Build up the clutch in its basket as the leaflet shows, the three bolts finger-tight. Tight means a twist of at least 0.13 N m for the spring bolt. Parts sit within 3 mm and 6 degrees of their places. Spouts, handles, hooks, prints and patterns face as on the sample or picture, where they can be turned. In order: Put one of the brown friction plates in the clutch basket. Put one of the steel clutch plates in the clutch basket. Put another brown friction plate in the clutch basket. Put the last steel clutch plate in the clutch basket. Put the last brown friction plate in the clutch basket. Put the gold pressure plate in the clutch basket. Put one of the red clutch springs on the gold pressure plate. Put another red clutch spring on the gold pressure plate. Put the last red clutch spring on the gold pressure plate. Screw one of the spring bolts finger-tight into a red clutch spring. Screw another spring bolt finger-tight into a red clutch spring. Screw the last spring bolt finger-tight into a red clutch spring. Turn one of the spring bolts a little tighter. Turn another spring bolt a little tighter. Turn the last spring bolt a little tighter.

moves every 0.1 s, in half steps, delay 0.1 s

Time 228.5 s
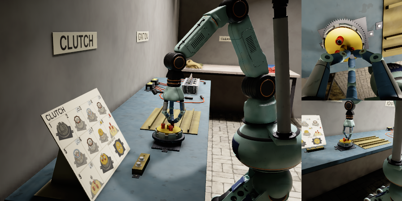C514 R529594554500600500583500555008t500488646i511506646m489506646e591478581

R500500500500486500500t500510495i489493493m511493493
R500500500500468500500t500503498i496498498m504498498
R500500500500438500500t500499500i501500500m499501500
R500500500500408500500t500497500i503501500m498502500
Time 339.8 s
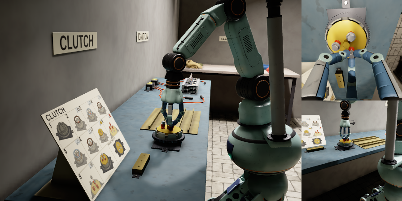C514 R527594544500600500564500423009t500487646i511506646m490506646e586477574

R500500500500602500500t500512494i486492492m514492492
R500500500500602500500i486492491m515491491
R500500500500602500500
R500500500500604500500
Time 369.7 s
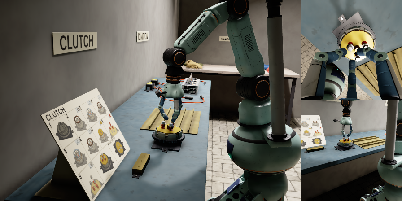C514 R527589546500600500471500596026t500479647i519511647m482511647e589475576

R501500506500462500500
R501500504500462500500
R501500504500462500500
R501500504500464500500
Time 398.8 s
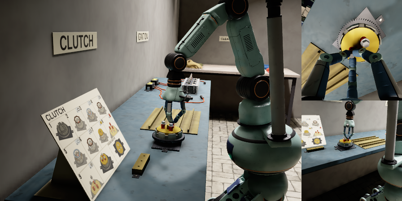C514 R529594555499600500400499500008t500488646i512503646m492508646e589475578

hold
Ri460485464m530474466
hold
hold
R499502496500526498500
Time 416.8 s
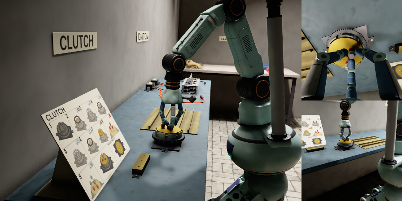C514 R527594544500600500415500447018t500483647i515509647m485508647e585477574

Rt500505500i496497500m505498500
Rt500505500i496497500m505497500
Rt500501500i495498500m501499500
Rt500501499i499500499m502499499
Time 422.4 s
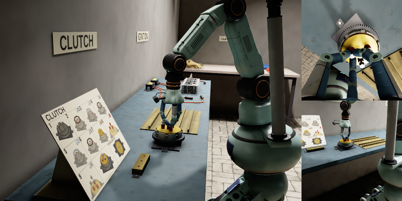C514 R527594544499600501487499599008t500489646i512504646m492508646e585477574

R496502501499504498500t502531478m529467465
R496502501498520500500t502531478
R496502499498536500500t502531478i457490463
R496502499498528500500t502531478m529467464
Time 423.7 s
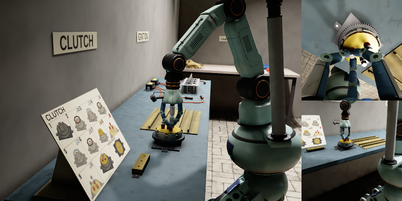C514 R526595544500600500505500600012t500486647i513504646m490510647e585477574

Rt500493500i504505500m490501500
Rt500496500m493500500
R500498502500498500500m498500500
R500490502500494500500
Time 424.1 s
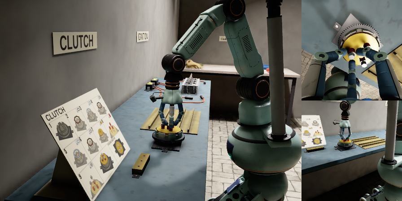C514 R526595544500600500506500600027t500479647i518510646m481511646e585477574

R500482500500486500500
R500484500500474500500m501499500
R500490500500466500500
R500494500500462500500
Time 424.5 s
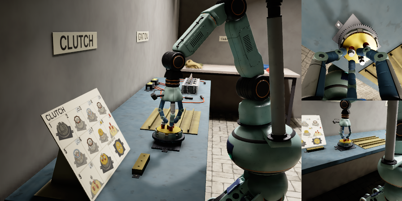C514 R526592544500600500494500600027t500478647i518510646m481511646e586476575

R501494502500462500500
R501494504500462500500
R501494504500462500500
R501494504500462500500
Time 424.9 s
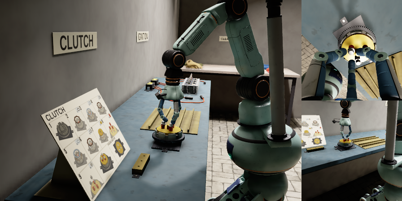C514 R526591545500600500466500594026t500478647i518510646m482510646e587476575

R501496506500462500500
R501498506500464498500
R503498507500464498500
R503498507500462500500
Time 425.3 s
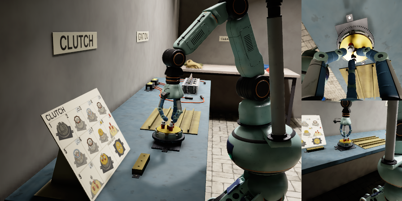C514 R527590546500600500441500580026t500478647i518510646m482510646e588475576

R501500506500462500500
R501500506500462500500
R501500506500462500500
R501500506500462500500
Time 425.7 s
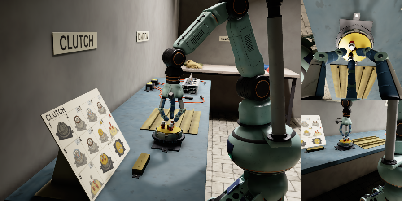C514 R527589547500600500420500560026t500478647i518510646m482510646e589475576

R503500507500462500500
R502500509500462500500
R500500508500462500500
R501500506500462500500
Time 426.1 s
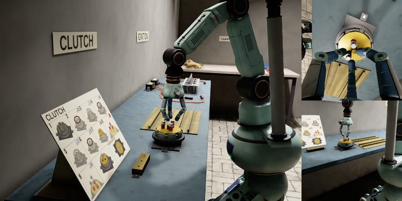C514 R527589549500600500406500535026t500478647i518510646m482510646e589475577

R503500507500462500500
R503500507500462500500
R501500506500462498500
R501500506500462498500
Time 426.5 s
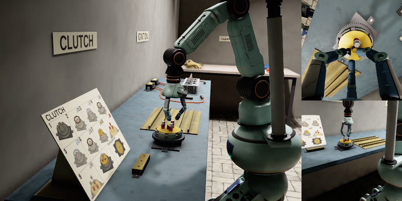C514 R528589550500600500400500506026t500478647i518510646m482510646e590475577

R501500506500462500500
R503500507500464500500
R502500509500464500500
R500500508500462500500
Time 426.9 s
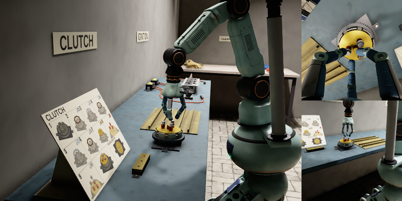C514 R528589552500600500403500477026t500478647i518510646m482510646e590474578

R501500506500462500500
R501500506500462500500
R503502507500462500500
R503502507500464500500
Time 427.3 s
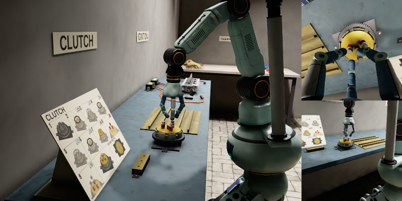C514 R528589553500600500413500450026t500478647i518510646m482510646e591474578

R501502504500468500500
R500502502500474500500
R500502502500482498500
R500502500500490500500
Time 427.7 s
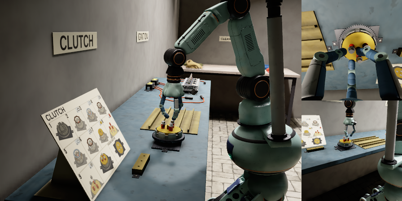C514 R528590554500600500429500429026t500478647i518510646m482510646e591474578

hold
R500500500500500500500
hold
R500500500500504500500
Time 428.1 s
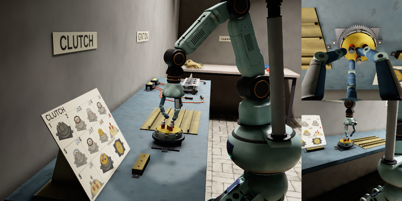C514 R528590554500600500431500428026t500478647i518510646m482510646e591474578

R502502500500514500500
R502504500500526500500
R500504500500532500500
R500504500500532500500
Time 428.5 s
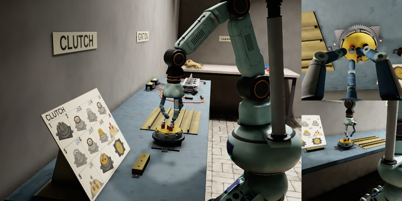C514 R528591554500600500424500435026t500478647i518510646m482510646e591474578

R500506500500532500500
R502506500500534500500
R502504500500534500500
R500506500500530500500
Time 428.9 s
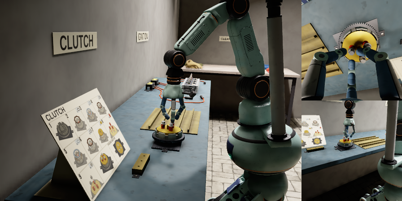C514 R529592554500600500410500456026t500478647i518510646m482510646e590475578

R500512500500520500500
R500516500
R500510500500502500500
hold
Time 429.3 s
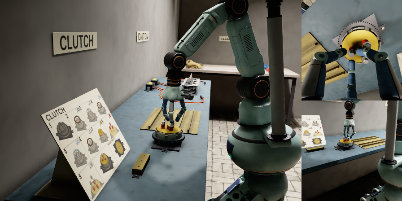C514 R529594554500600500404500471026t500478647i518510646m482510646e588475578

hold
hold
Rt500505500i496498500m504498500
hold
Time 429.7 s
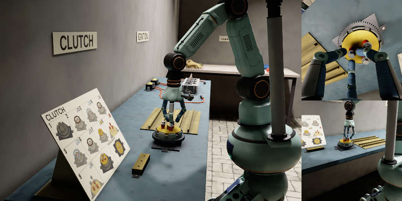C514 R529594554500600500404500471026t500479647i518510646m482510646e589475578

Rt500505500m504498500
Rt500505500i496498500m504498500
Rt500505500i496498500m504498500
Rt500505500m504498500
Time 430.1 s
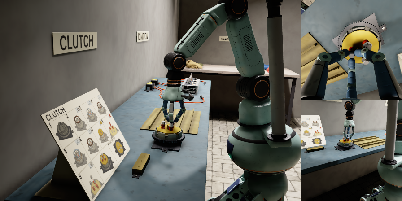C514 R529594554500600500404500471015t500485647i514508646m487508646e589475578

Rt500500499i496498500m504497500
Rt500500499i501500500m504497500
Rt500508497i492495496m508495496
Rt500521489i477487484m522488484
Rt500526485i471484478m528484477
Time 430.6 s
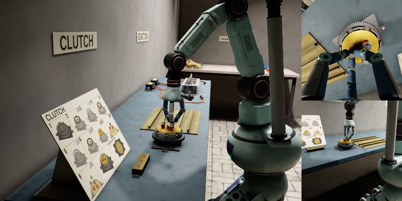C514 R529594555500600500404500471009t500487647i512506646m490506647e589475578

Rt500524485
R500500498i472484477m527484477
Rt500524485i471483477m528484476
Rt500526483i470482474m530482473
Rt500528481i467480470m532481469
Rt500531478i464479466m535479465
hold
R500500500500502500500
R500500500500514500500i464479465
R500500498500528500500
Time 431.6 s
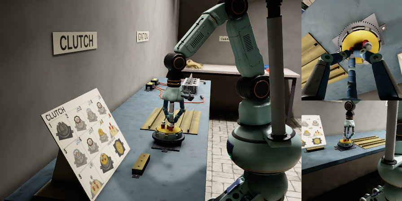C514 R529594555500600500404500473007t500489646i511506646m491506646e589475578

R500500498500534500500
R500502498500532500500
R500502498500520498500
hold
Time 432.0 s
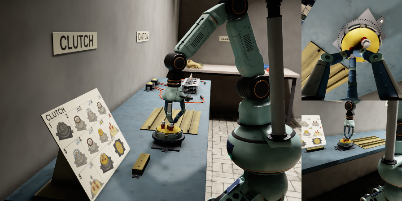C514 R529594555499600500400499494007t500489646i512505646m492507646e589475578

Ri462482465m533476465
hold
R499500498500504500500
R499502498500516500500
R499502498500524500500
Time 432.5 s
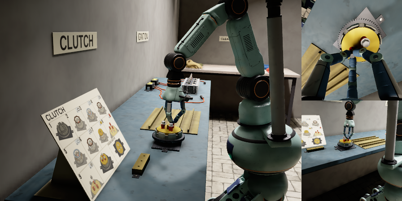C514 R529594555500600500400500497007t500489646i513504646m492508646e589475578

R499502498500518498500i461484465m532475465
hold
hold
R499502496500516500500t501530478i459485464m530473465
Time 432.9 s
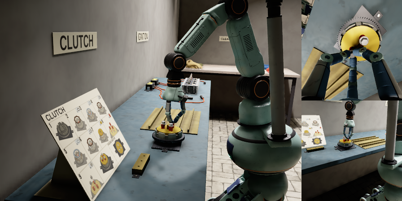C514 R529594555500600499400500508008t500489646i514504646m493508646e589475578

R499502496500526500500
R499502498502520499500
Rt501530479i458487464m529472465
Rt501530479
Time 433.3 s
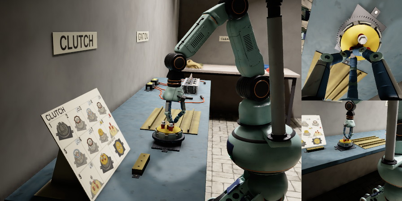C514 R529594555500600500402500520008t500489646i515503646m494509646e589475578

R499502496500502500500t501530479i457488464m528471466
Rt502530479m528471465
Rt502530479m528470465
Rt501523485i464487472m526476473
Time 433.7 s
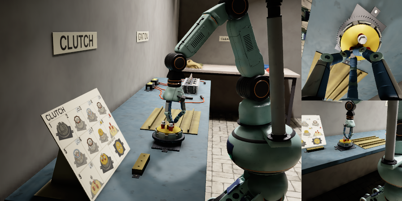C514 R529594555499600500402499520008t500489646i514503646m494509646e589475578

Rt500508496i487496494m509491494
Rt500499500i501501500m499501500
Rt500497500i503502500m497502500
Rt500495500i505503500m495502500
Rt500491500i507507500m489503500
Rt500491500i503506500m488502500
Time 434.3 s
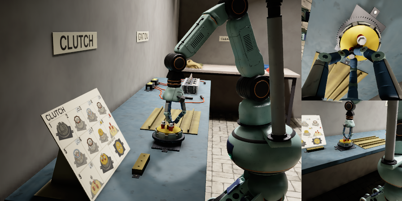C514 R529595554500600500402500521017t500484646i518505646m490511646e589475578

Rt500495500m491500500
R500496500t500499500m497499500
R500482500i499501500
R500464500
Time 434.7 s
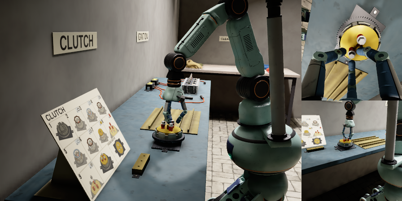C514 R529593554500600500402500521028t500478646i520510646m481512646e590475578

R500454500
R500452500
R500470500
hold
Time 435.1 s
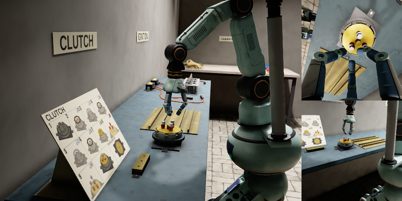C514 R529584554500600500402500521028t500478646i519511646m481511646e594473580

hold
hold
hold
hold
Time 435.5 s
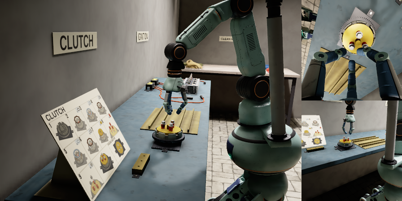C514 R529584554500600500402500521028t500478646i519511646m481511646e595473580

hold
hold
hold
hold
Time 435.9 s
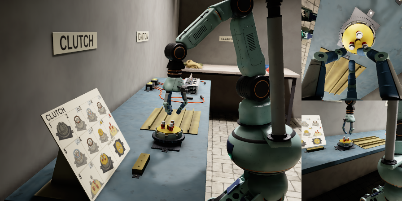C514 R529584554500600500402500521028t500478646i519511646m481511646e595473580

hold
hold
hold
hold
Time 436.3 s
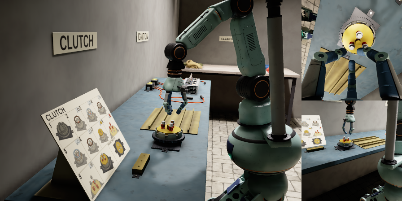C514 R529584554500600500402500521028t500478646i519511646m481511646e595473580

done
